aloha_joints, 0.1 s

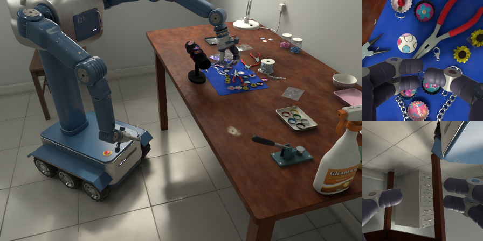R joints 69 0 69 83 -50 87, 379 -48 406, -10 76 -64, -99 -15 -2, 46, tips 0 -32 130, 12 31 131, -12 31 130. L joints 108 4 40 6 -45 60, 801 248 782, 39 -6 -92, -37 -92 -10, 2, tips 0 10 129, 12 -8 130, -12 -10 131. Torso joints 563. Camera 1230 -1018 1411, -40 71 -58, 88 48 -2
[1.891, 0.064, 0.691, 0.096, -0.787, 1.046, 0.02, 0.000, 0.010, 0.129, 0.012, -0.008, 0.130, -0.012, -0.010, 0.131, 1.204, 0.001, 1.200, 1.452, -0.870, 1.524, 0.36, 0.000, -0.032, 0.130, 0.012, 0.031, 0.131, -0.012, 0.031, 0.130, 0.563]

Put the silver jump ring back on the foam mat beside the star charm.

[1.891, 0.064, 0.701, 0.097, -0.773, 1.045, 0.00, 0.000, 0.009, 0.128, 0.012, -0.007, 0.130, -0.012, -0.009, 0.131, 1.204, 0.001, 1.200, 1.452, -0.870, 1.524, 0.37, 0.000, -0.032, 0.130, 0.012, 0.032, 0.131, -0.012, 0.030, 0.131, 0.563]
